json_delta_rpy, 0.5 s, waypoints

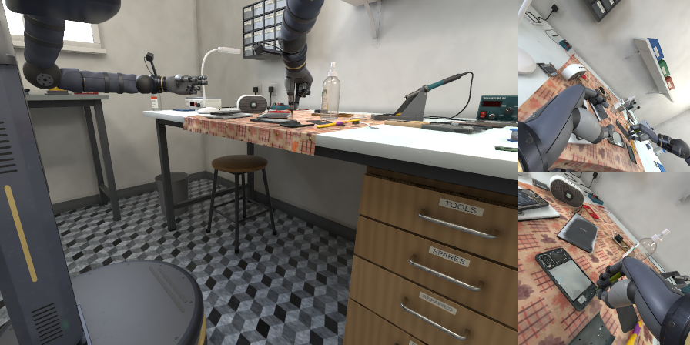R 596 -139 817, 10 12 -99, 88 45 14, 2, tips 15 39 124, 24 58 125, 6 54 124, -10 42 56, -22 42 51. L 471 230 905, 29 -96 0, -96 -29 0, 35, tips 15 -22 124, 24 -72 125, 6 -72 125, -10 -40 66, -22 -39 59. Base. Camera -69 -724 856, 63 72 -29, 75 -66 0

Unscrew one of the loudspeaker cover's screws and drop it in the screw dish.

{"right": {"position": {"x": -0.8, "y": -0.8, "z": -5.1}, "rotation": {"roll": -0.2, "pitch": 0.4, "yaw": 0.0}, "grip": 0.00, "thumb": {"thumb_x": 2.8, "thumb_y": 10.1, "thumb_z": -3.0}, "index": {"index_x": -2.8, "index_y": -11.3, "index_z": -3.8}, "middle": {"middle_x": -0.1, "middle_y": -0.2, "middle_z": 1.2}, "ring": {"ring_x": -0.1, "ring_y": 0.2, "ring_z": -0.3}, "little": {"little_x": 0.8, "little_y": -0.9, "little_z": 0.8}}, "left": {"position": {"x": 0.6, "y": 0.0, "z": -0.4}, "thumb": {"thumb_x": 0.1, "thumb_y": 0.0, "thumb_z": 0.3}, "index": {"index_x": 0.0, "index_y": 0.5, "index_z": 0.0}, "middle": {"middle_x": 0.0, "middle_y": -0.1, "middle_z": 0.0}, "ring": {"ring_x": 0.0, "ring_y": 0.1, "ring_z": 0.0}, "little": {"little_x": 0.2, "little_y": -0.5, "little_z": -0.5}}, "base": {"forward": 0.1, "left": 0.0, "turn_left": 0.0}}
